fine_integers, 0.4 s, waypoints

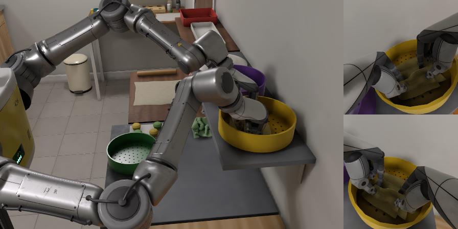R 791 -67 369, 3 33 -94, 100 -9 0, 3, tips 16 37 134, 17 64 135, 7 47 79, -11 43 71. L 800 5 369, -4 -25 -97, -99 16 0, 1, tips 16 -38 134, 17 -62 135, 7 -47 79, -11 -44 71. Base. Camera 524 -827 919, 6 84 -54, 100 -9 -3
79067,-6737,36890,-21326,-19519,-3638,254,1631,3689,13407,1706,6421,13535,658,4705,7918,-1067,4330,7127,79978,518,36859,18992,-22319,2473,52,1646,-3790,13423,1722,-6198,13542,704,-4726,7859,-1076,-4360,7076,0,0,0

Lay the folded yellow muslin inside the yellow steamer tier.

78718,-6683,36893,-21315,-19521,-3633,1203,1502,2912,13404,1575,7199,13511,712,4677,8047,-1070,4319,7178,79790,566,36773,18996,-22310,2453,1699,1488,-2518,13391,1590,-7510,13492,703,-4739,7987,-1077,-4365,7082,-3,5,0
